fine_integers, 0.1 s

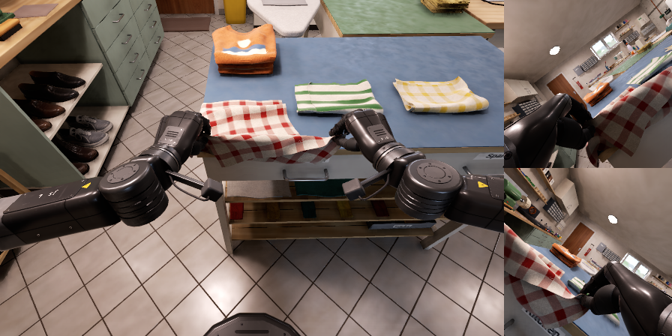R 518 -192 930, 65 18 -74, 72 20 67, 0, tips 16 38 125, 22 51 126, 3 49 126, -13 47 122, -28 49 109. L 499 105 937, 61 -13 -78, -76 16 -63, 0, tips 17 -43 122, 21 -58 125, 4 -57 124, -12 -54 122, -28 -56 110. Base. Head 0 46. Camera 123 -1 1308, 62 0 -79, 0 -100 0
51761,-19211,93044,15655,20553,7899,0,1582,3843,12540,2184,5093,12587,305,4867,12617,-1265,4715,12193,-2795,4905,10948,49941,10488,93688,-16560,20361,-7162,0,1695,-4316,12213,2066,-5834,12472,419,-5740,12407,-1236,-5430,12154,-2768,-5637,10963,0,0,0,-10,7991

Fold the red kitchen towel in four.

51982,-19251,90799,15667,20550,7889,0,1655,5508,11968,2029,4043,12203,402,4400,12374,-1266,4713,12194,-2784,4932,10945,50128,10470,91327,-16602,20413,-7030,0,1632,-4822,12000,2040,-5283,12280,430,-5714,12430,-1237,-5427,12156,-2765,-5635,10964,12,-2,0,-11,7989
